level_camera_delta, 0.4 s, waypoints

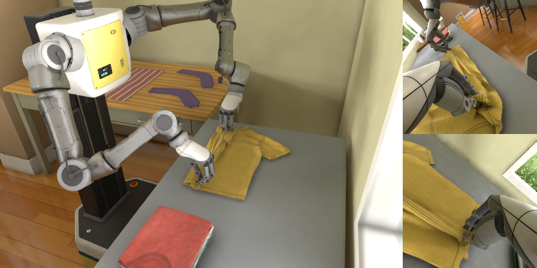R -33 661 797, 0 100 0, 93 0 -38, 0, tips 18 45 133, 25 60 136, 7 59 135, -11 53 132. L 71 662 1119, 0 100 0, 43 0 90, 0, tips 18 -45 133, 25 -60 135, 7 -60 135, -11 -55 132. Base. Camera 700, -3 53 85, 100 5 0

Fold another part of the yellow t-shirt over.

R502504498501499500500t501511496i498491497m500497499r500501500 L502502500500500499500t500491497i499508497m500504498r500500500 B500500500
